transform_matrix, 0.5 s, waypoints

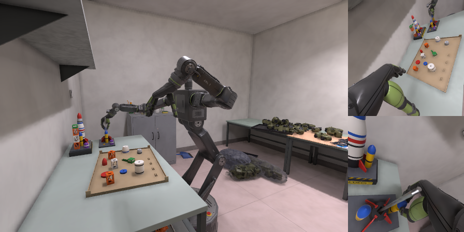R 652 -449 130, 2 -2 -100, 81 -58 3, 16, tips 15 29 124, 24 61 125, 6 60 125, -10 43 56, -22 42 51. L 442 500 365, 1 -1 -100, -76 65 -1, 96, tips 15 12 123, 21 -106 124, 4 -106 125, -13 -107 122, -28 -104 102. Base. Camera 686 1138 459, -42 -90 -15, -91 42 0
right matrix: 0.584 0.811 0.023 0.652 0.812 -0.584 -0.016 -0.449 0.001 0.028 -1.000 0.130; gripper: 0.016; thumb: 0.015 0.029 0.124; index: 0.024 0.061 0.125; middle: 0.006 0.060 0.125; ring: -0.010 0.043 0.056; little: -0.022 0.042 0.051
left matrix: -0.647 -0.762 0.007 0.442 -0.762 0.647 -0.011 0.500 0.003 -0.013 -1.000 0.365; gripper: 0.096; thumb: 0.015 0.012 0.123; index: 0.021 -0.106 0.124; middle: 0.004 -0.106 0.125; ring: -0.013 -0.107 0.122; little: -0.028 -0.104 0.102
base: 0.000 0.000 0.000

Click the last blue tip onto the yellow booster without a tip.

right matrix: 0.584 0.811 0.023 0.652 0.811 -0.584 -0.015 -0.448 0.001 0.028 -1.000 0.118; gripper: 0.002; thumb: 0.017 0.046 0.119; index: 0.023 0.052 0.122; middle: 0.006 0.054 0.122; little: -0.021 0.041 0.052
left matrix: -0.647 -0.762 0.008 0.442 -0.762 0.647 -0.012 0.501 0.004 -0.014 -1.000 0.365
